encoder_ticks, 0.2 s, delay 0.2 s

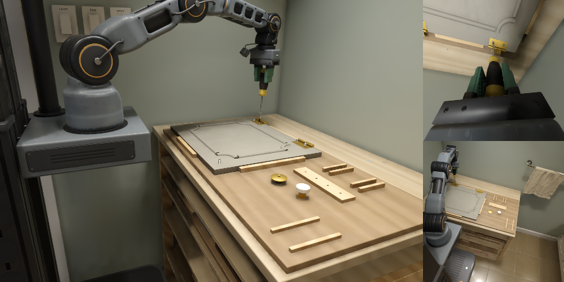R joints -16 58 46 0 78 170, 654 166 203, -1 0 -100, -43 90 0, 32. Torso joints 531. Base. Camera 50 -822 362, 35 87 -33, 93 -37 1
1870,2702,2567,2048,2931,3985,32,531,0,0,2048

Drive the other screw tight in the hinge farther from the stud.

1870,2690,2584,2051,2925,3497,1,531,0,0,2048
